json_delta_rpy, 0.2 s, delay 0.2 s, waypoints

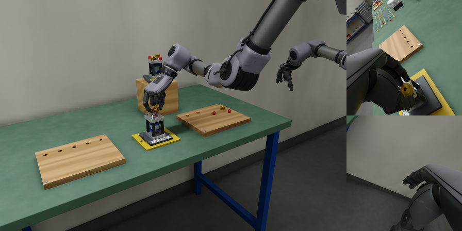R 612 -204 945, 5 -22 -97, 99 -12 7, 96, tips 15 -12 123, 26 105 124, 5 106 125, -16 106 122, -40 102 103. L 459 520 972, 2 -1 -100, 26 -97 2, 28, tips 15 -25 125, 22 -69 126, 5 -68 125, -11 -40 66, -27 -38 59. Base. Camera -517 721 1365, 88 -25 -40, -28 -96 -3

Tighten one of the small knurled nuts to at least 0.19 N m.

{"right": {"position": {"x": 0.2, "y": 0.5, "z": 0.0}, "rotation": {"roll": 0.2, "pitch": 0.3, "yaw": 0.5}, "index": {"index_x": 0.0, "index_y": -0.1, "index_z": 0.0}, "ring": {"ring_x": 0.0, "ring_y": -0.1, "ring_z": 0.0}}, "left": {"position": {"x": -0.7, "y": 0.0, "z": 1.4}, "rotation": {"roll": 0.4, "pitch": 1.2, "yaw": 29.9}, "thumb": {"thumb_x": -0.1, "thumb_y": -0.1, "thumb_z": 0.0}, "index": {"index_x": -0.2, "index_y": -0.1, "index_z": 0.0}, "ring": {"ring_x": 0.0, "ring_y": 0.0, "ring_z": 0.1}, "little": {"little_x": -0.3, "little_y": 0.1, "little_z": 0.1}}}
